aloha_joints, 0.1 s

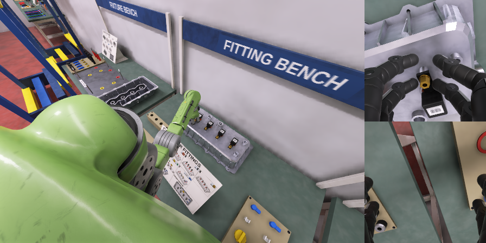R joints 78 -55 96 67 127 138 -15, 147 -494 168, 0 0 -100, 42 91 0, 126, tips 18 -74 147, 18 74 147, -18 74 147, -18 -74 147. L joints 15 -1 64 34 38 -109 -97, 570 318 97, 14 -1 -99, 44 89 5, 17, tips 18 16 146, 18 -16 147, -18 -17 147, -18 18 147. Torso joints 845. Base. Head 38 53. Camera 91 46 810, 47 37 -80, 61 -79 0
[0.266, -0.020, 1.115, 0.599, 0.658, -1.898, -1.688, 0.13, 0.018, 0.016, 0.146, 0.018, -0.016, 0.147, -0.018, -0.017, 0.147, -0.018, 0.018, 0.147, 1.353, -0.952, 1.673, 1.169, 2.221, 2.415, -0.265, 1.00, 0.018, -0.074, 0.147, 0.018, 0.074, 0.147, -0.018, 0.074, 0.147, -0.018, -0.074, 0.147, 0.845, 0.000, 0.000, 0.000, 0.662, 0.925]

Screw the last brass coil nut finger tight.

[0.250, -0.049, 1.184, 0.536, 0.644, -1.869, -1.176, 0.13, 0.019, 0.016, 0.146, 0.018, -0.017, 0.146, -0.018, -0.016, 0.147, -0.018, 0.017, 0.146, 1.353, -0.952, 1.673, 1.169, 2.221, 2.415, -0.264, 1.00, 0.018, -0.074, 0.147, 0.018, 0.074, 0.147, -0.018, 0.074, 0.147, -0.018, -0.074, 0.147, 0.845, 0.000, 0.000, 0.000, 0.659, 0.924]
